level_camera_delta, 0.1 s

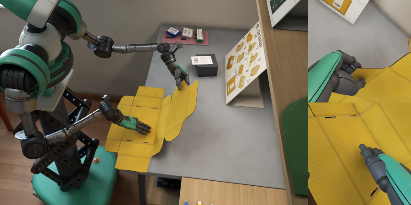R -140 1200 1027, -12 99 -4, 94 13 33, 31, tips 55 104 75, 26 143 98, 5 157 98, -18 145 97, -39 121 87. L 122 1062 1196, -6 41 -91, -80 -56 -20, 4, tips 16 -41 123, 21 -65 124, 3 -55 126, -12 -57 122, -27 -60 109. Base. Camera 2000, -1 70 72, 100 1 0

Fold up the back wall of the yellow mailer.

R498508495499498504496t501499500i501502496m496493508r500499500l500501498 L456483508512516469496t500497499i500500500m501506497r500504498l500500500 B500500500
